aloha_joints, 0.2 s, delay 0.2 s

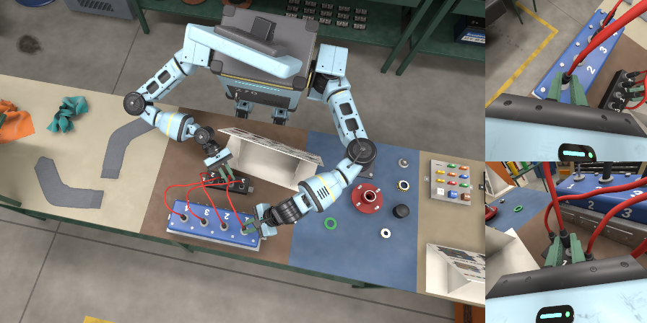R joints 77 47 -85 131 7 -43 61, 451 -38 104, 63 66 -41, 72 -69 0, 17. L joints 114 31 -99 77 113 -44 -27, 643 76 182, 30 -61 -73, -90 -44 0, 17. Torso joints 461. Base. Camera 846 122 1410, -35 -9 -93, -24 97 -1
[1.996, 0.549, -1.725, 1.349, 1.979, -0.774, -0.466, 0.15, 1.338, 0.822, -1.484, 2.279, 0.128, -0.745, 1.073, 0.15, 0.461, 0.000, 0.000, 0.000]

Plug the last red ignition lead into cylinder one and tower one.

[1.978, 0.549, -1.725, 1.349, 1.970, -0.762, -0.470, 0.00, 1.311, 0.819, -1.483, 2.262, 0.099, -0.729, 1.074, 0.00, 0.461, 0.000, 0.000, 0.000]
